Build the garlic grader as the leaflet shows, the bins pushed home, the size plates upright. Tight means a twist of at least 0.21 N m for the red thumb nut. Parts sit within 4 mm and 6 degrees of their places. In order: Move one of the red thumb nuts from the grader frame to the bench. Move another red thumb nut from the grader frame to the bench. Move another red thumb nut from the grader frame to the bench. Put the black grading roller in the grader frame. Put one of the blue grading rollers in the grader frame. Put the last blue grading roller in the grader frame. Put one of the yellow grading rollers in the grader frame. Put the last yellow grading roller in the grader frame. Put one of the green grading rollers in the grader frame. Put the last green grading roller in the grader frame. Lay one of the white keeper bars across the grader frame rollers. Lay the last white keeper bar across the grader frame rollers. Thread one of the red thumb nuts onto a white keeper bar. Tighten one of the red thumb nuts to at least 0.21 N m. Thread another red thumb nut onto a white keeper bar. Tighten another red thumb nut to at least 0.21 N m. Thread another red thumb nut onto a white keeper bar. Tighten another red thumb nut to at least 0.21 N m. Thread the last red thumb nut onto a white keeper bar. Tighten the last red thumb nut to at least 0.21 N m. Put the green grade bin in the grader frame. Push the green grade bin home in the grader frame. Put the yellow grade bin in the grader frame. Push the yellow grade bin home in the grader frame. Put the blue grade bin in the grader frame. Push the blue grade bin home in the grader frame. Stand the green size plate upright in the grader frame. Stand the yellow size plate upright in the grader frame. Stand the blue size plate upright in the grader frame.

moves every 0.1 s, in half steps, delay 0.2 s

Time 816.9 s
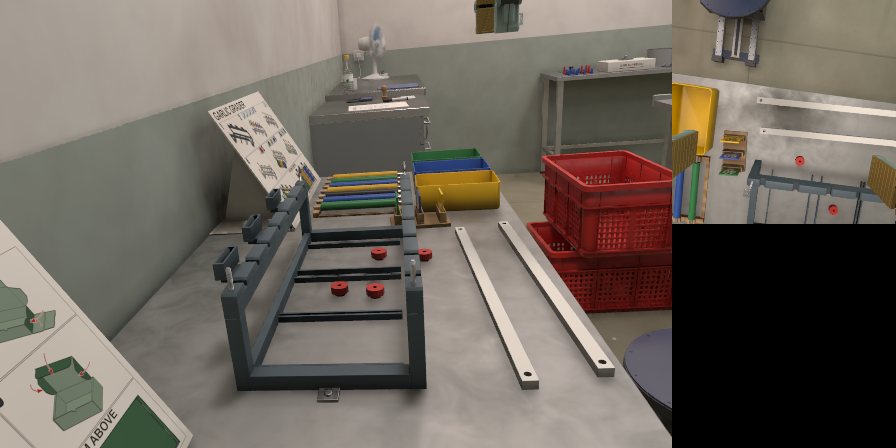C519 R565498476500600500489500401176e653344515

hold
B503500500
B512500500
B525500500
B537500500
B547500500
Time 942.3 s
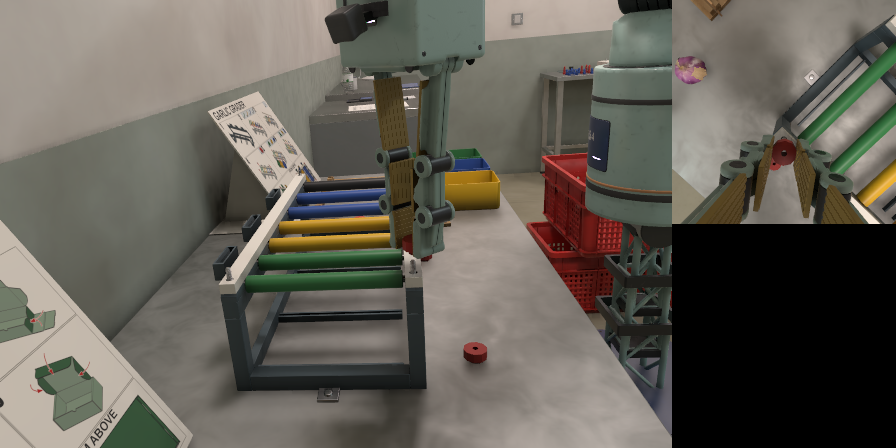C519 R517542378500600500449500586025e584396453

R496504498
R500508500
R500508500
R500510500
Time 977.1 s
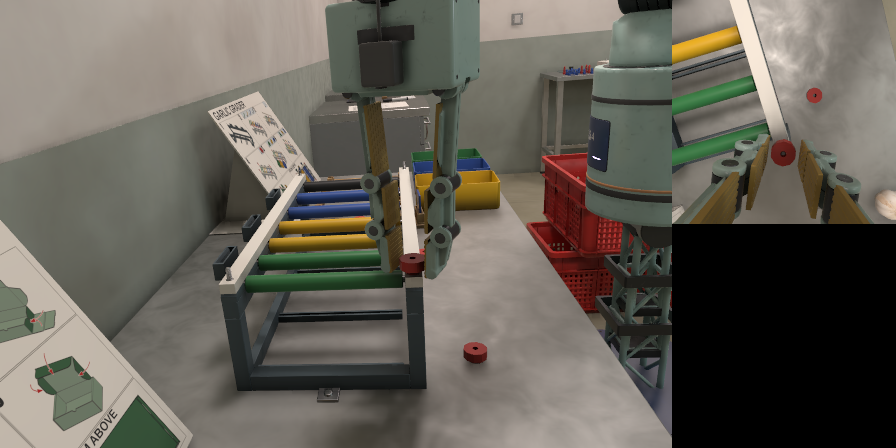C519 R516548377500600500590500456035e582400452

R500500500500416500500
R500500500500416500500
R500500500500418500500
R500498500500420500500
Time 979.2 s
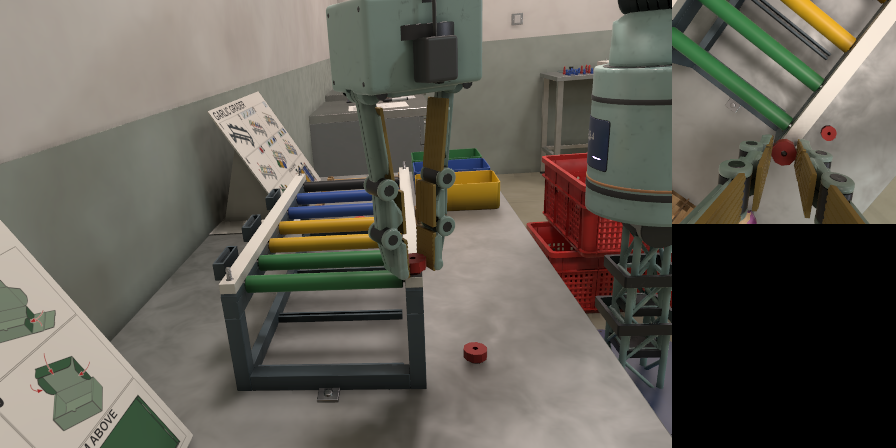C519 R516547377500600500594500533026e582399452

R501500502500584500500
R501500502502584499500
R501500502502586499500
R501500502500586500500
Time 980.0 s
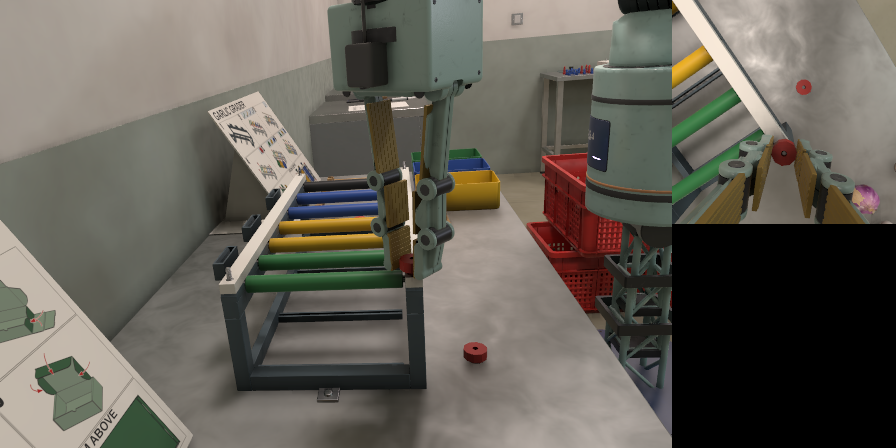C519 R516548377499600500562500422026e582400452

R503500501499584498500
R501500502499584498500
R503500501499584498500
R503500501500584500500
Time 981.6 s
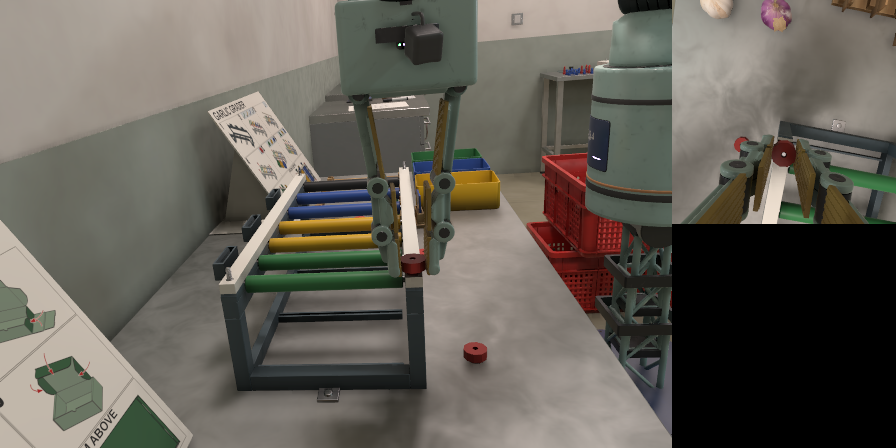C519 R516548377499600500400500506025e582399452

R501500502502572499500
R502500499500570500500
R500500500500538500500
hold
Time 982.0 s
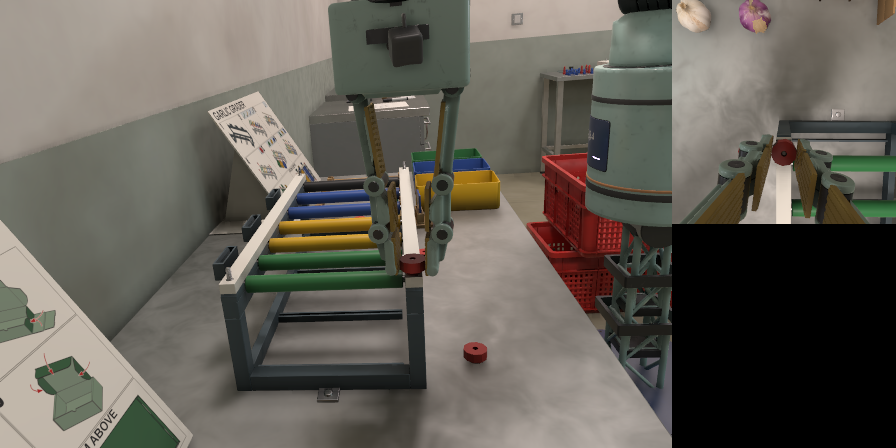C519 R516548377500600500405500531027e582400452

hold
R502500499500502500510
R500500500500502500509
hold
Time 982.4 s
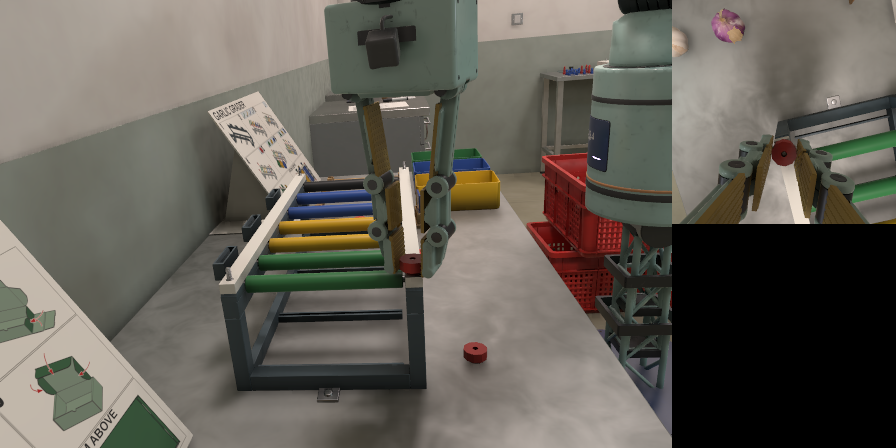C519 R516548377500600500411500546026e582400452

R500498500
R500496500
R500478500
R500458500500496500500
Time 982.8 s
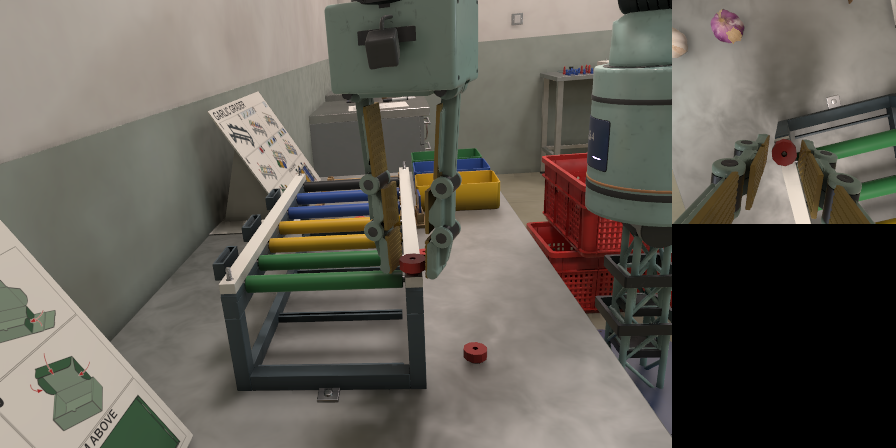C519 R516548377500600500412500547036e582400452

R507452503500478500500
R515464507500456500500
R521482510500442500500
R522490511500434500500
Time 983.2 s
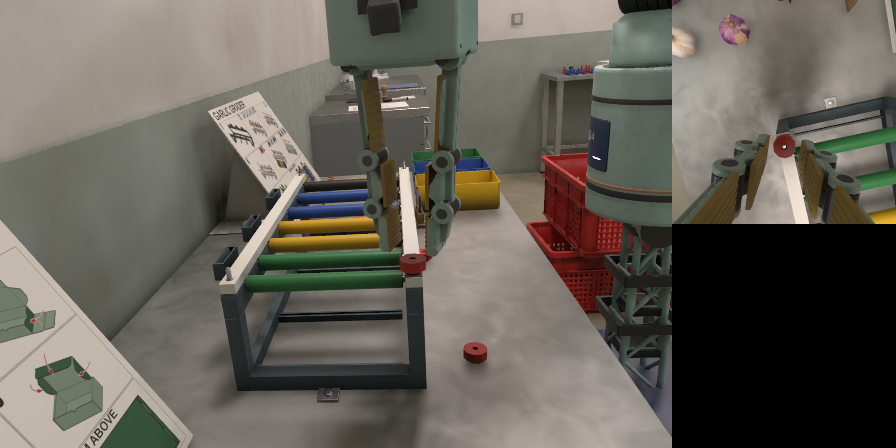C519 R517540377500600500409500541036e584396453

R521500510502432499500
R521502510502432499503
R522502511502432499503
R522502511502430499503
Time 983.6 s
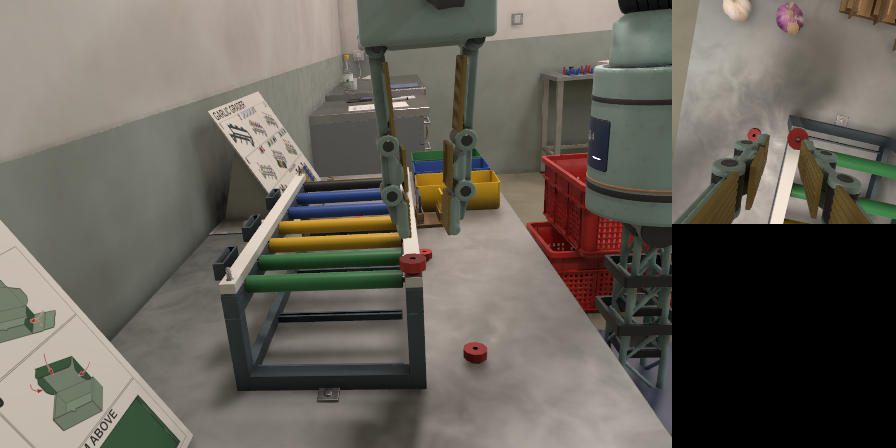C519 R521538379499600500400499496036e587390455

R521506510502430499503
R521508510499432498500
R522512511499432498500
R521518510500432500500
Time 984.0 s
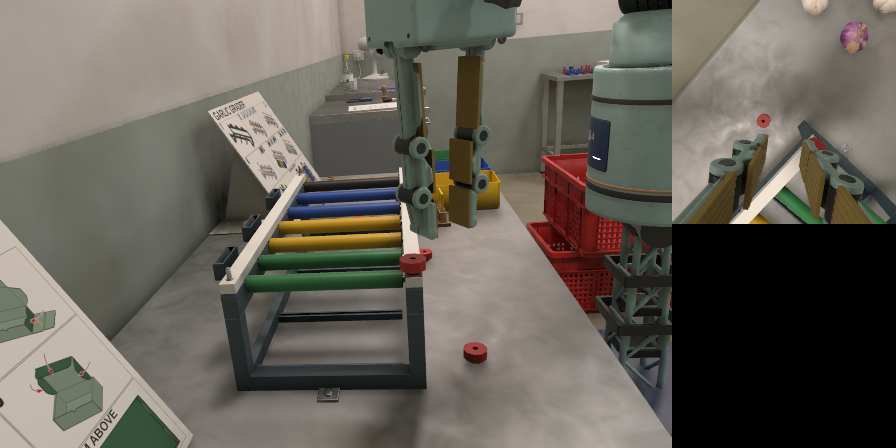C519 R526539381499600500415500447039e589387456

R523532508502432499500
R521546510502432499500
R521568512502436499500
R518588509500442500500
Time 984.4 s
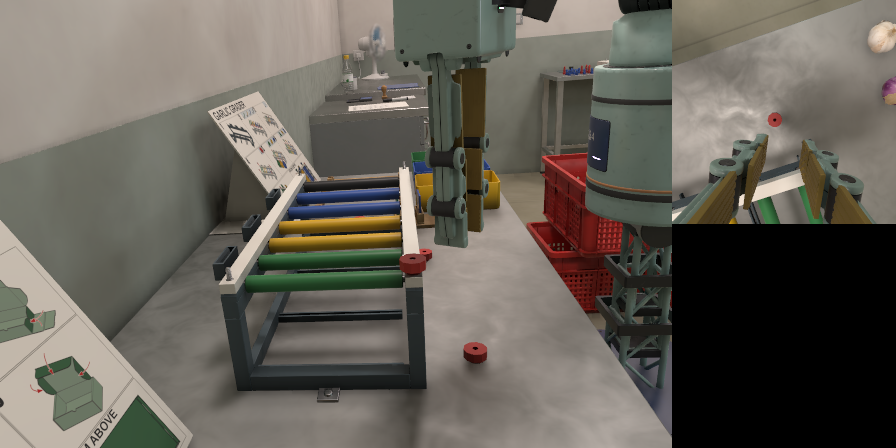C519 R531543383500600500452499412039e591386455

R515594507500458500500
R508588504500476500500
R504566502500490500500
R500546500498496501500
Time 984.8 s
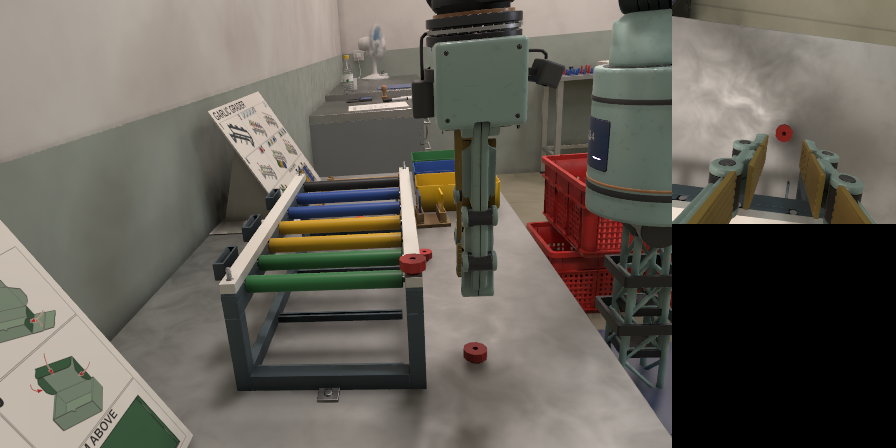C519 R534560386500600500492500400039e588394451

R500522500
R500506500
hold
hold
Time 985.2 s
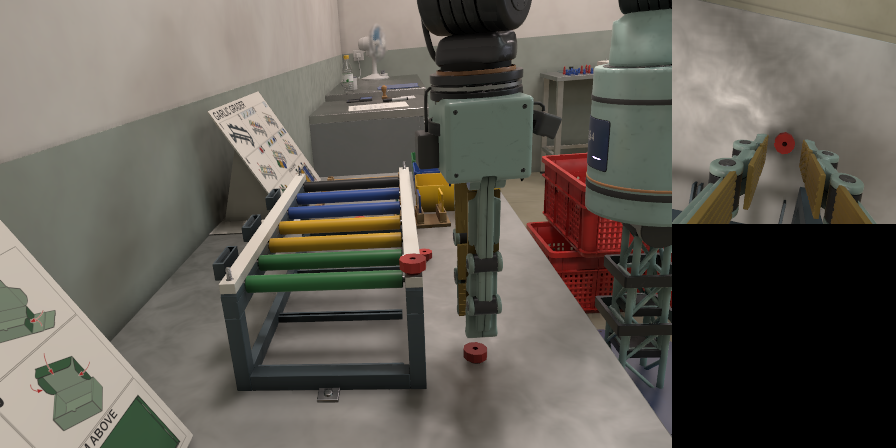C519 R535571386500600500497500400039e586400448

R498514501
R498530501
R497540499
R499538498500502500500
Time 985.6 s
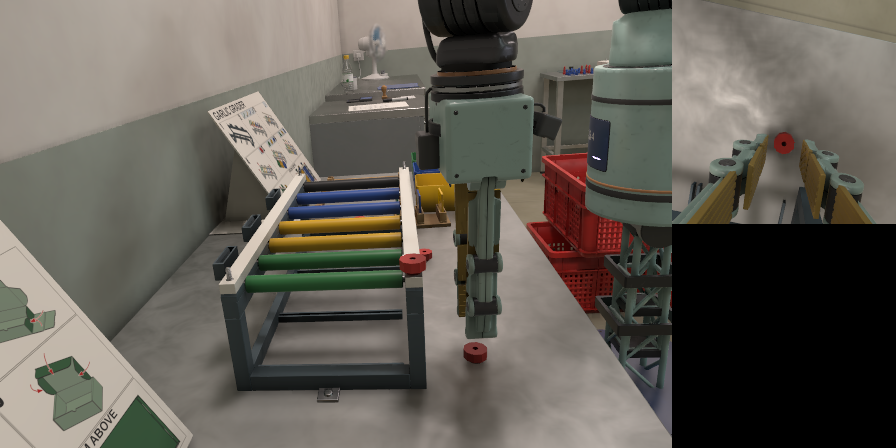C519 R535571386500600500497500400039e586401448

R500532500
R500524500
R500514500
R500508500
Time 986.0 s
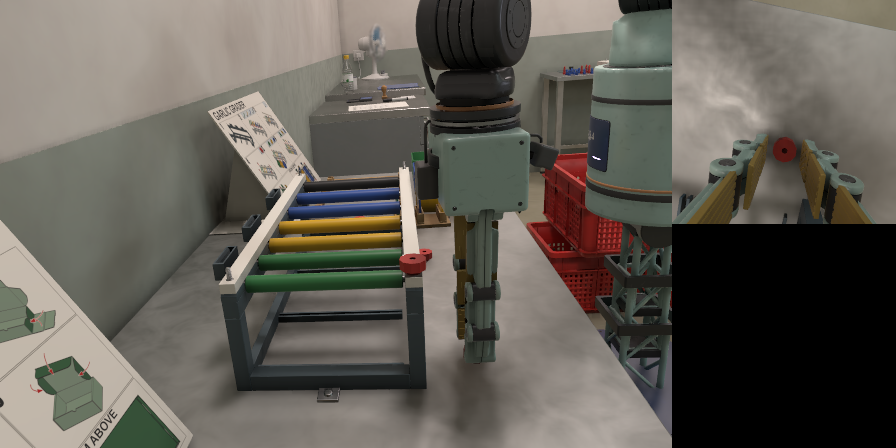C519 R534579386500600500496500400039e584406446

R500504500
hold
R500500500500500500461
hold
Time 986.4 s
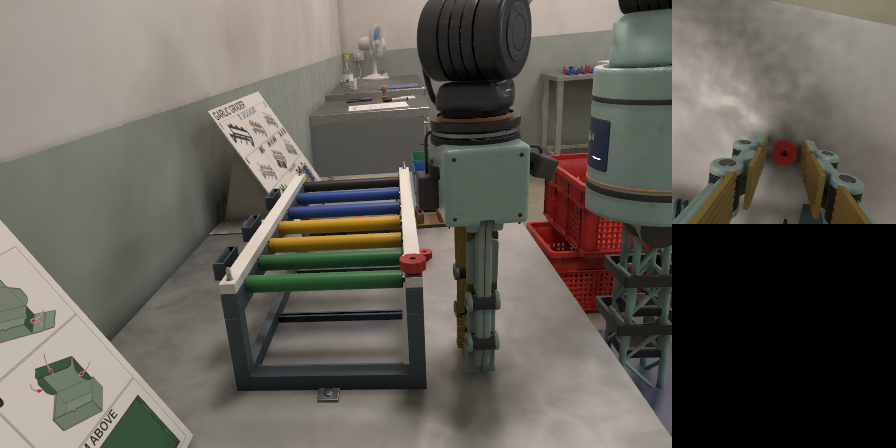C519 R534582386500600500496500400039e584408445

hold
hold
hold
hold
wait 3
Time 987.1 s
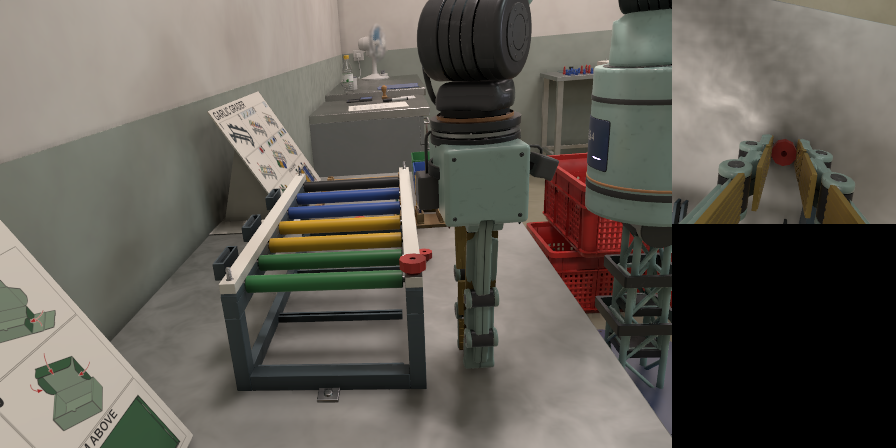C519 R534582386500600500496500400027e584408445

hold
R500478500
R500452500
R500420500
R500402500500498500500
R496392501502492499500
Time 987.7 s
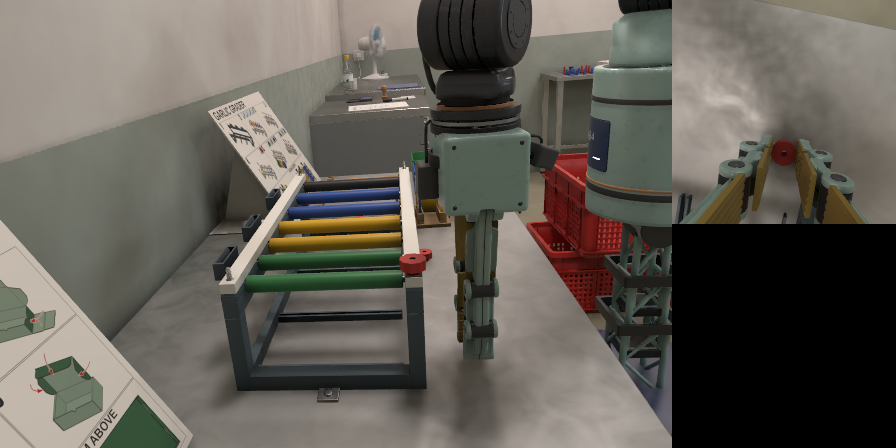C519 R534577386500600500496500400026e585404447

R488392501502482499500
R474410498503462498500
R463428499503444498500
R457450498502434499500
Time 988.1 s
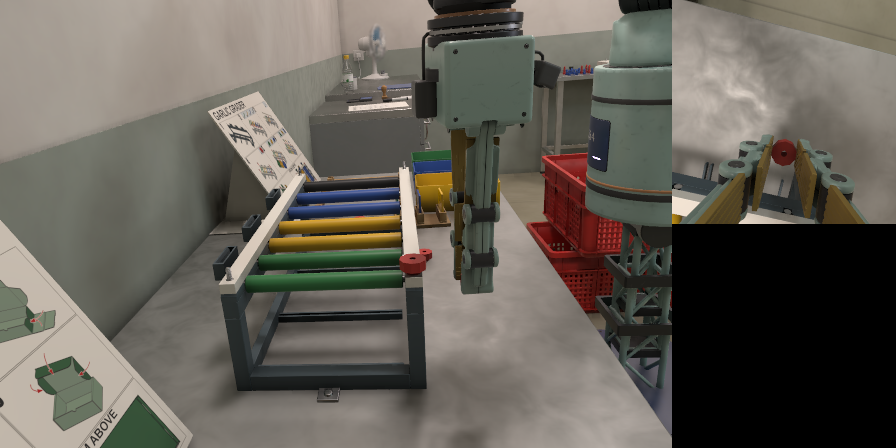C519 R534555386499600499502499400026e589390453

R456464499502432499500
R456474496500432500500
R454480497500432500500
R456482499498432501500
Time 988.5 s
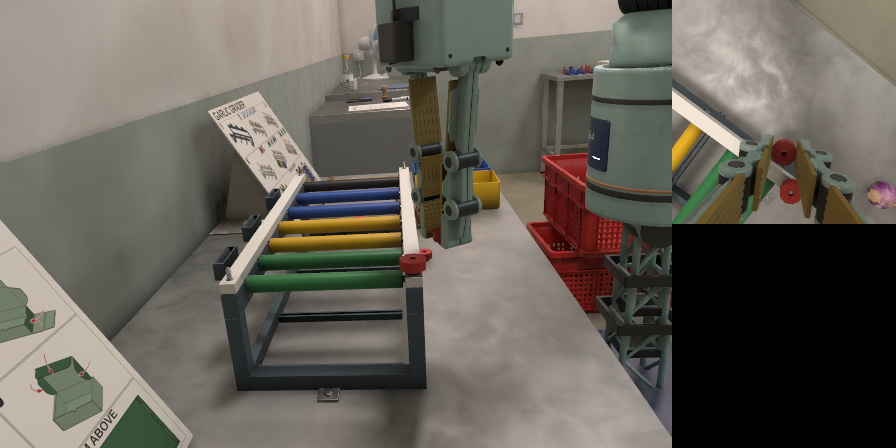C519 R525543386500600500546500411026e587388457

R457486498498434501500
R457490498498434501500
R457492498499432503500
R456490499499432503500
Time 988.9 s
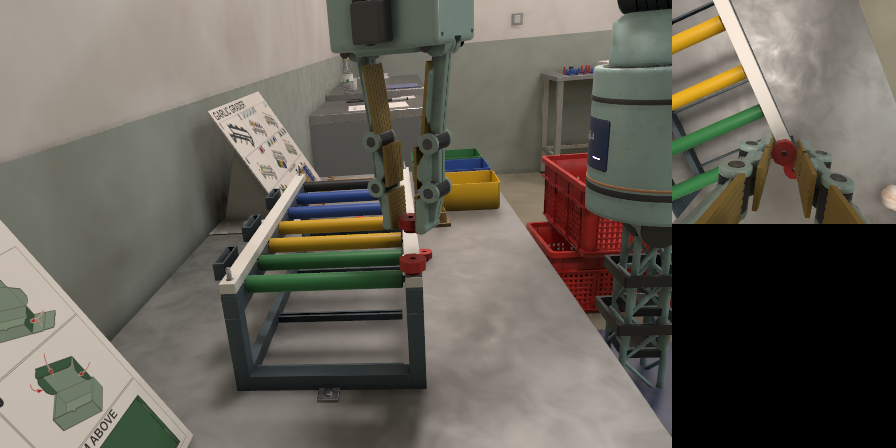C519 R516538385501600500583499444026e583391458

R457492498500434500500
R457496498500434500500
R457498498498432501500
R458494500498432501500
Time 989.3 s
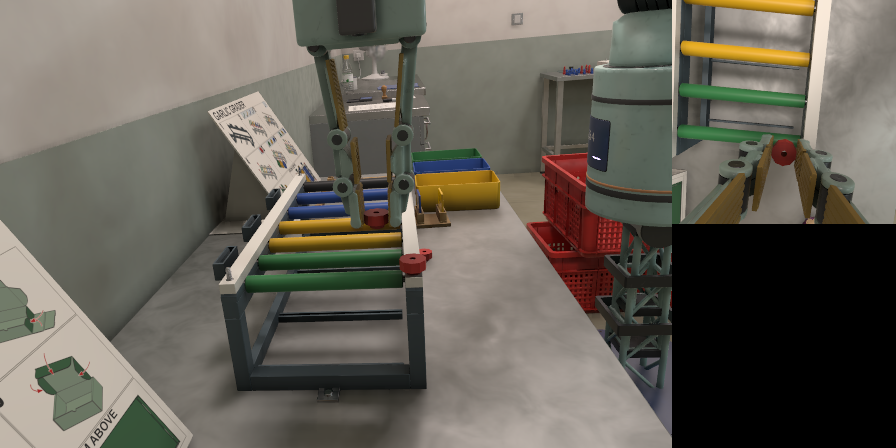C519 R507536385501600500600499491026e579395459

R456496499499434503500
R457500498499434503500
R457498498498432501500
R457498498498432501500
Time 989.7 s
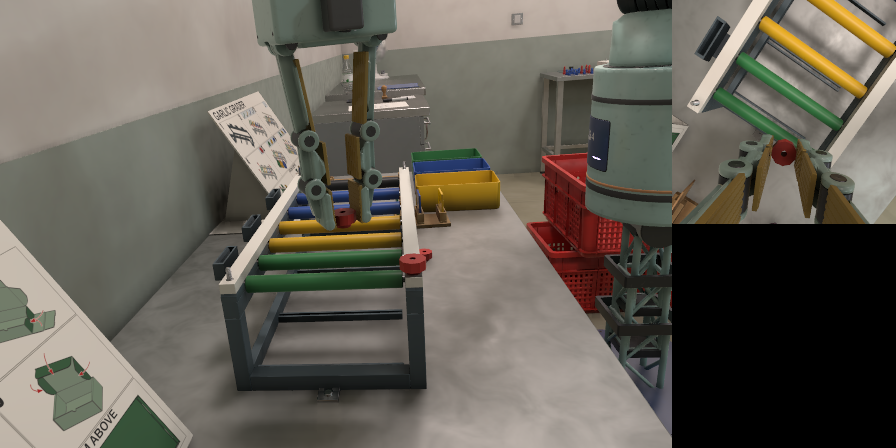C519 R498536385501600500592499540026e574401459

R456500499498434501500
R458500500499434503500
R457502498498432501500
R457504498498432501500
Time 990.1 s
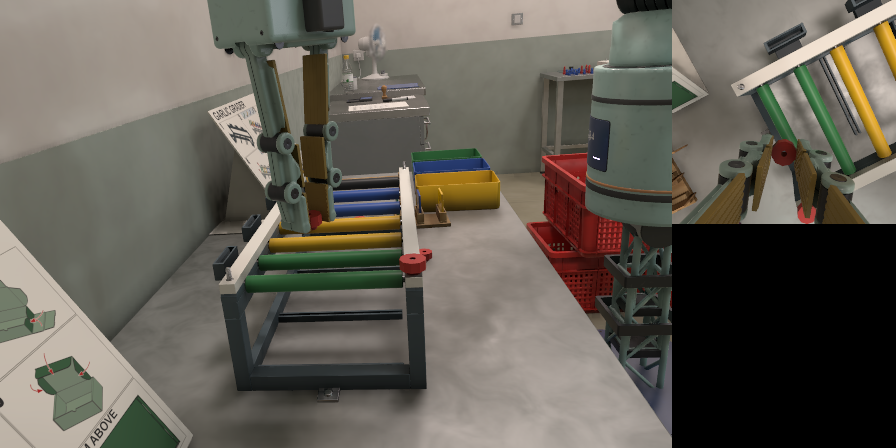C519 R489535384501600500561499579026e569408459

R456506499498434501500
R457508498499434503500
R457510498499434503500
R460514498499440503500
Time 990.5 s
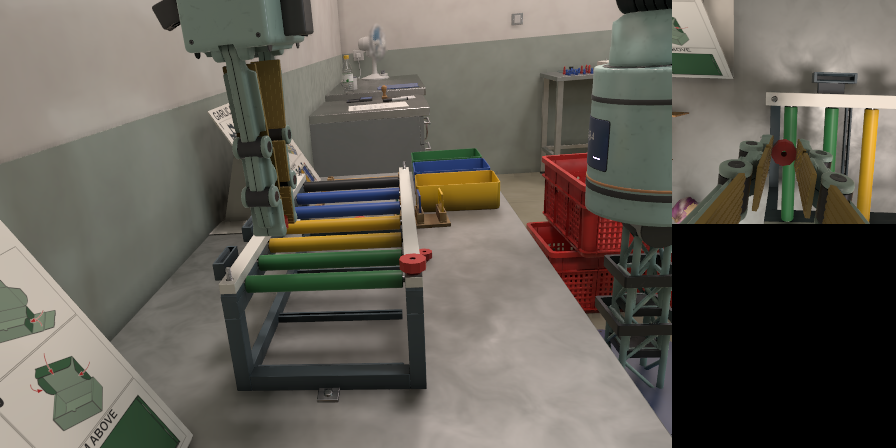C519 R479536384501600500515500599026e564417459

R468518500500450500500
R477522499500464500500
R486526497498478501500
R494518499499488503500
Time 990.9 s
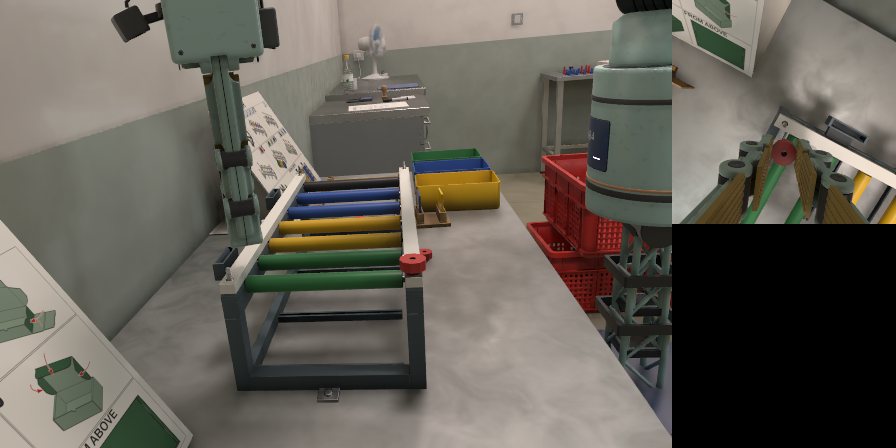C519 R471538384501600500472500596026e559428458

R498508501
R500502500
hold
hold
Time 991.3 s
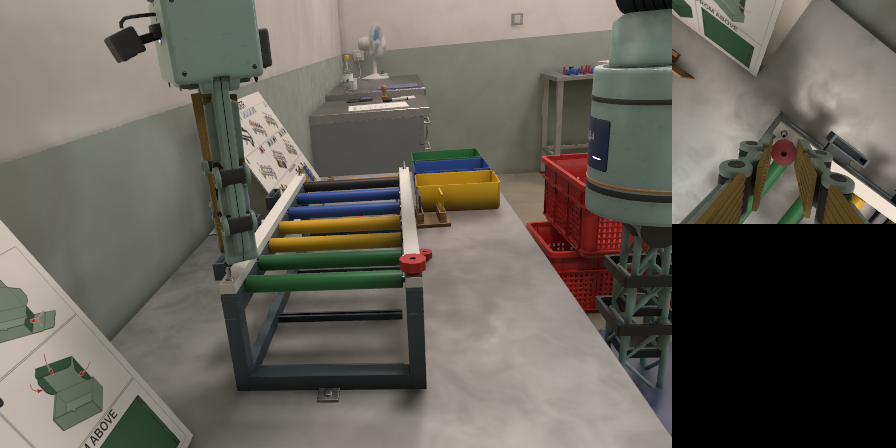C519 R469542384500600500461500592026e558431458

R499500498
R495500496
R491502494
R489502495
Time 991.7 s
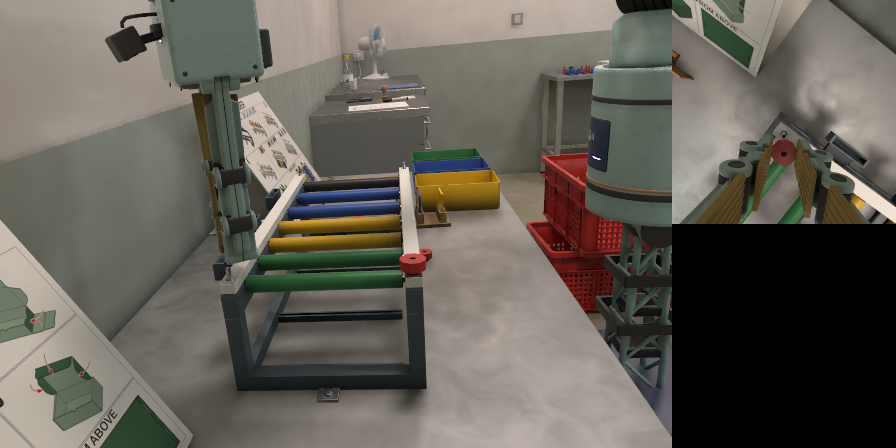C519 R469542384500600500461500592026e558431458

R489502495
R492502496
R494506495
R495508496
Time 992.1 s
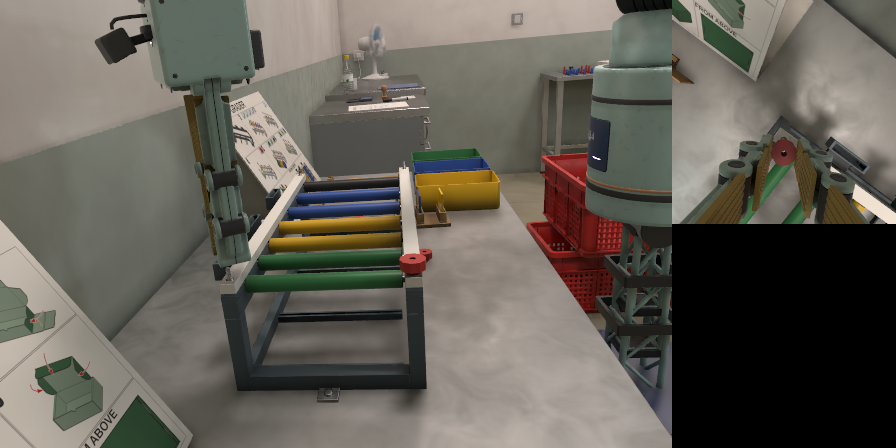C519 R467542383500600500461500592026e556436457

R497508499
R500508500
R500508500
R500510500
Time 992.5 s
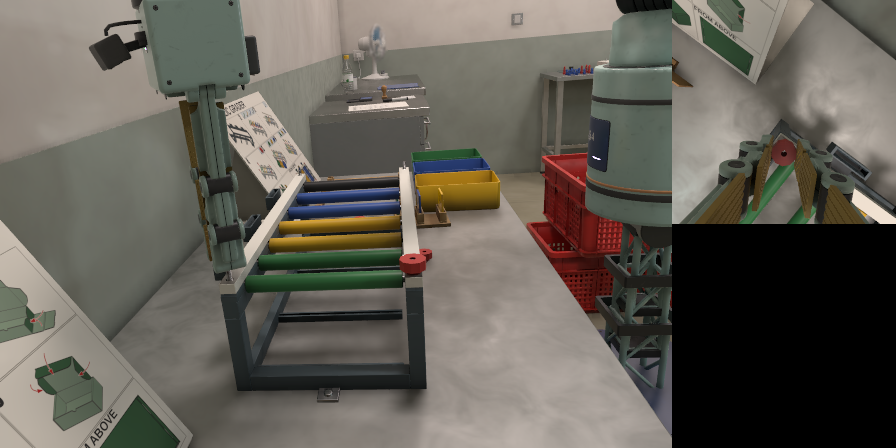C519 R466544382500600500461500592026e556440457

R500510500
R500510500
R500508500
hold
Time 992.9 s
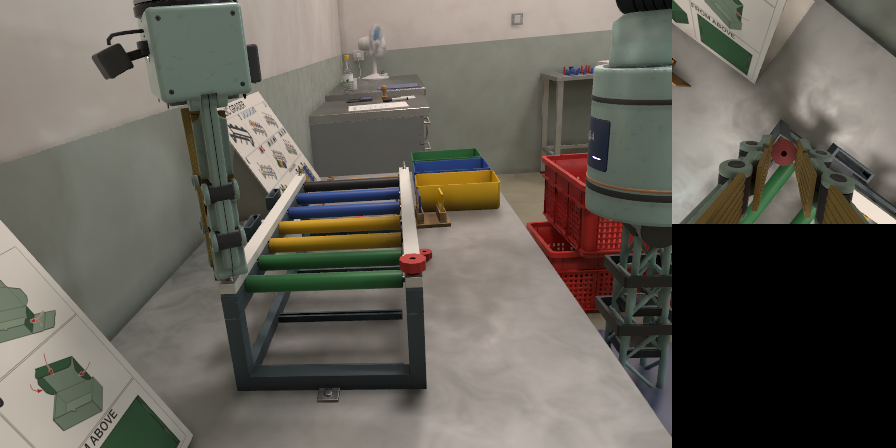C519 R466546382500600500461500592026e556440457

hold
R500502500500534500500
R500502500500570500500
R500502500500584500500
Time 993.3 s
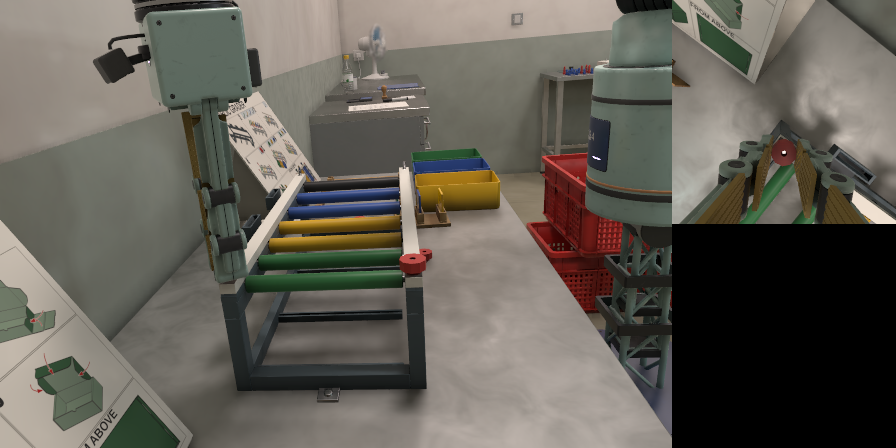C519 R466546382500600500461500592026e556440457

R500502500500584500500
R500502500500582500500
R500502500500584500500
R500502500500584500500
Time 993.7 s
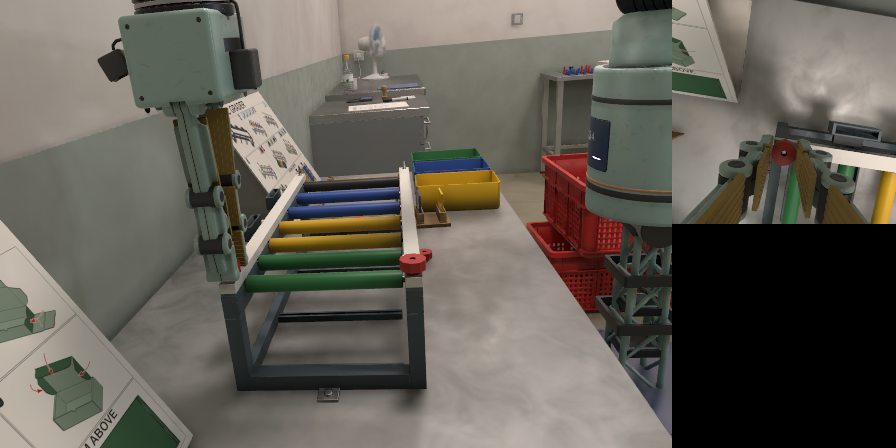C519 R466546382500600500516500599026e555441457

R500502500500584500500
R500502500500582500500
R500502500500582500500
R500502500500584500500
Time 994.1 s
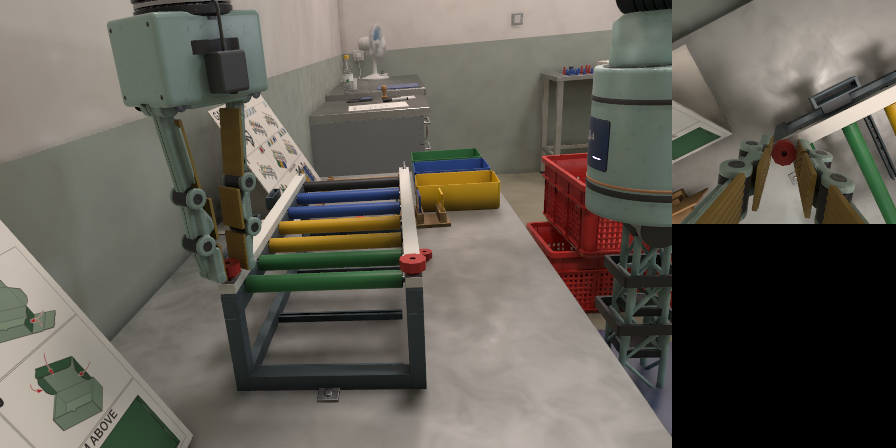C519 R466546382500600500570500571026e555441457

R500502500500584500500
R500502500500584500500
R500502500500584500500
R500502500500582500500
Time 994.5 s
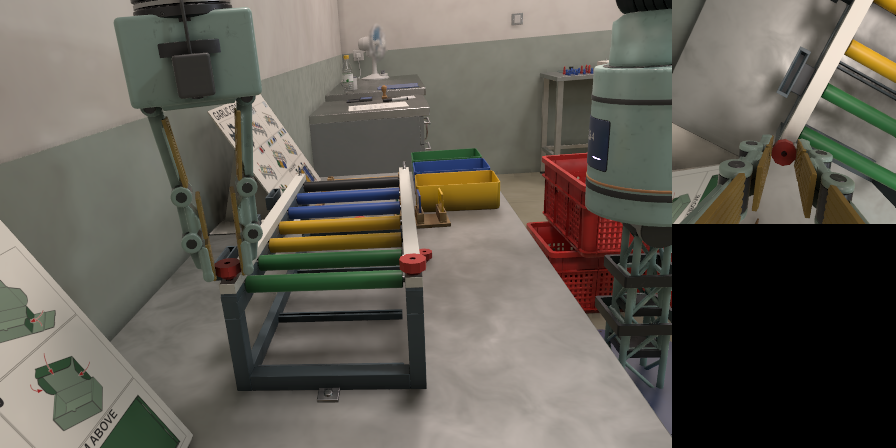C519 R466546382500600500599500517026e555441457

R500502500500582500500
R500502500500584500500
R500502500500584500500
R500502500500582500500
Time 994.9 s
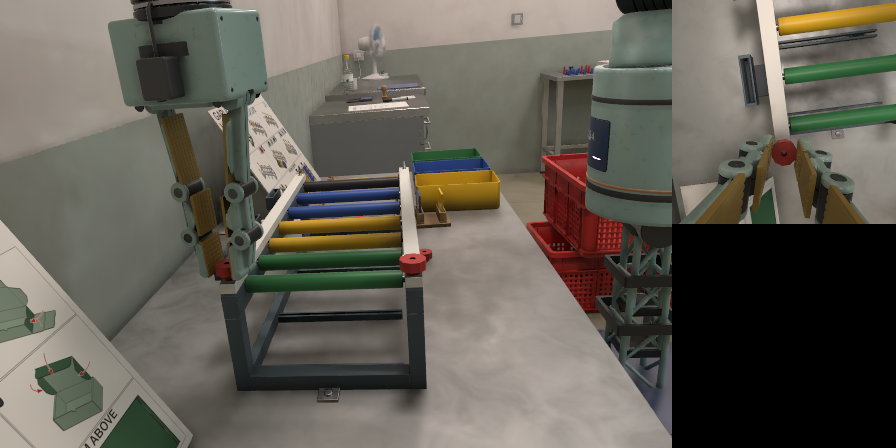C519 R466546382500600500590500457026e555441457

R500502500500582500500
R500502500500584500500
R500502500500584500500
R500502500500584500500
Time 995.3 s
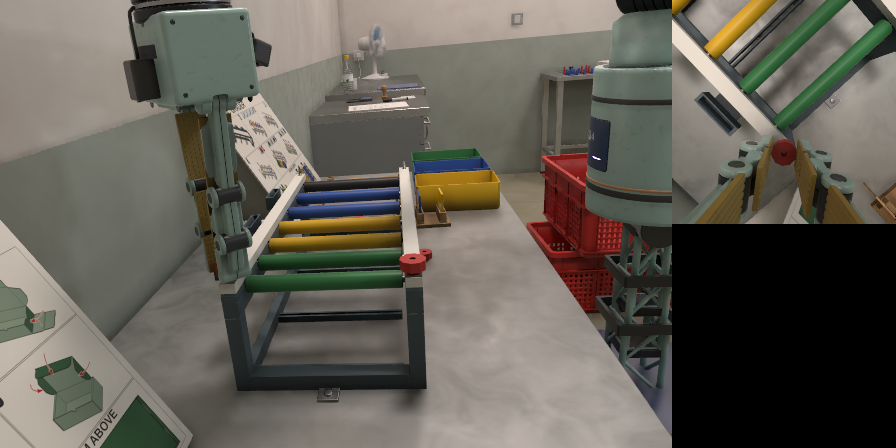C519 R466546382500600500548500412026e555441457

R500502500500582500500
R500502500500584500500
R500502500500584500500
R500502500500584500500
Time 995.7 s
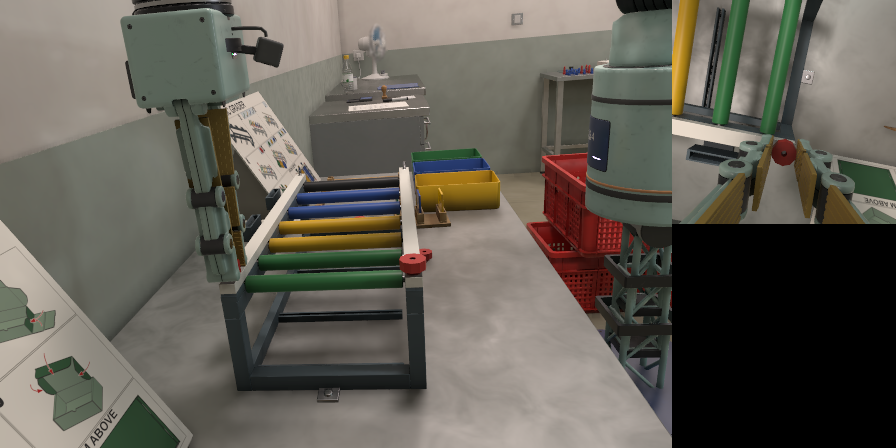C519 R466546382500600500488500401026e555440457

R500502500500582500500
R500502500500582500500
R500502500500584500500
R500502500500584500500
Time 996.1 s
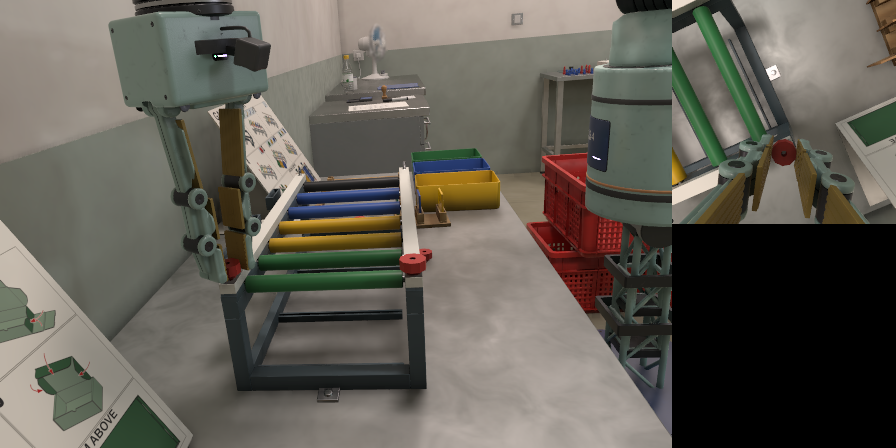C519 R466546382500600500433500426026e556440457

R500502500500582500500
R500502500500582500500
R500502500500584500500
R500502500500584500500
